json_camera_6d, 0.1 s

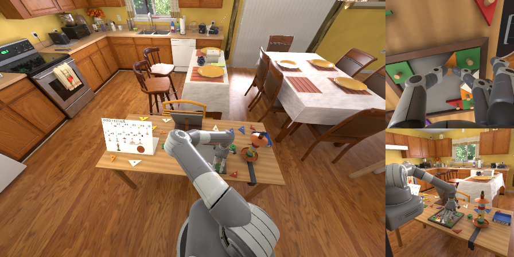R 215 252 1043, -2 70 71, -32 67 -67, 9, tips 0 -17 176, 30 100 174, 0 15 179, -30 100 174. Base. Camera 994, 0 -66 -75
{"arm": {"position": [0.215, 0.252, 1.043], "rotation": [0.948, 0.240, -0.211, -0.319, 0.669, -0.671], "gripper": 0.009, "thumb": [0.000, -0.017, 0.176], "index": [0.030, 0.100, 0.174], "middle": [0.000, 0.015, 0.179], "ring": [-0.030, 0.100, 0.174]}, "base": [0.000, 0.000, 0.000]}

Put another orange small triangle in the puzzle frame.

{"arm": {"position": [0.215, 0.253, 1.044], "rotation": [0.948, 0.240, -0.211, -0.319, 0.669, -0.672], "gripper": 0.013, "thumb": [0.000, -0.020, 0.176], "index": [0.030, 0.099, 0.174], "middle": [0.000, 0.017, 0.179], "ring": [-0.030, 0.100, 0.174]}, "base": [0.000, 0.000, 0.000]}
